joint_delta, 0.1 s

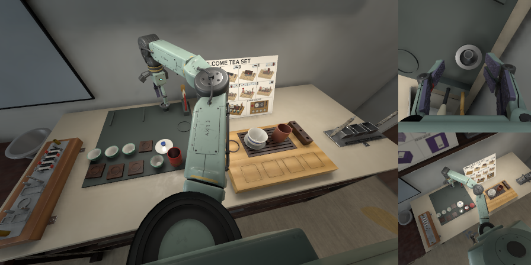R joints 25 105 -95 60 -74 94 -75, 865 63 100, -2 0 -100, 94 35 -2, 71. Torso joints 605. Base. Head -11 50. Camera 232 -14 530, 63 -12 -77, -19 -98 0

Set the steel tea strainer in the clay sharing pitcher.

R494487491494487480498500 B500500500
